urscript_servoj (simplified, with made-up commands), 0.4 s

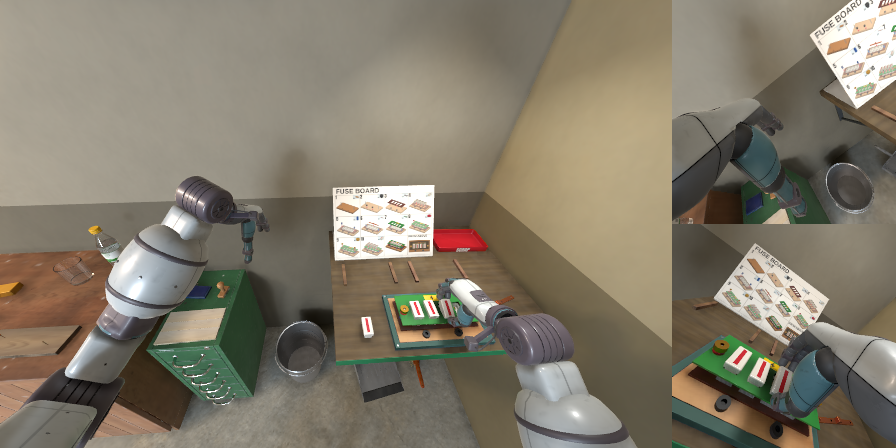R joints 1 23 7 131 25 -66 3, 543 -297 85, 30 4 -95, 94 13 30, 49, tips 22 23 153, 33 92 155, 9 93 154. L joints 37 37 -12 119 33 -96 26, 648 299 211, 0 0 -100, -100 0 0, 119, tips 21 13 152, 30 -130 154, 6 -130 154. Torso joints 550. Base. Camera 138 7 684, 79 6 -61, 8 -100 0
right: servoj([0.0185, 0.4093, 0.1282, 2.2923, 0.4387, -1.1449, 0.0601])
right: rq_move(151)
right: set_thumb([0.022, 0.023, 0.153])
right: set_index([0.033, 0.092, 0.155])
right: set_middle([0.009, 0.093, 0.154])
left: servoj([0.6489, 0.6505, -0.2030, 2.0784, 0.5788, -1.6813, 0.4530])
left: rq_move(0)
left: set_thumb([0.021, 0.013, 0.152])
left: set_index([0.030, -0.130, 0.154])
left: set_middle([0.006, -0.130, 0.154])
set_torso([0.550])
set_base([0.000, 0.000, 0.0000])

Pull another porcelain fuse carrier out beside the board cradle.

right: servoj([0.2064, 0.4738, 0.0492, 2.2459, 0.4765, -1.4855, 0.1381])
right: rq_move(183)
right: set_thumb([0.025, 0.058, 0.144])
right: set_index([0.032, 0.073, 0.151])
right: set_middle([0.008, 0.074, 0.148])
left: servoj([0.6482, 0.6510, -0.2029, 2.0793, 0.5784, -1.6814, 0.4530])
set_base([0.000, 0.000, -0.0002])
